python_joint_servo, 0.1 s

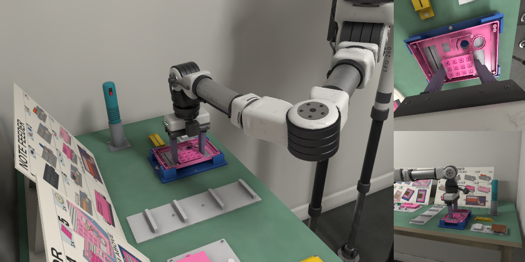R joints -32 79 93 118 102 92 11, 621 -201 39, 1 -2 -100, -99 11 -2, 69. Torso joints 644. Base. Camera 1020 557 581, -43 -76 -48, -86 51 -5
arm.servo_j([-0.565, 1.375, 1.623, 2.060, 1.781, 1.598, 0.186])
arm.gripper.move(0.069)
torso.move(0.644)
base.move(0.000, 0.000, 0.000)

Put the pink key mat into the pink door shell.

arm.servo_j([-0.565, 1.375, 1.622, 2.059, 1.778, 1.598, 0.187])
arm.gripper.move(0.067)
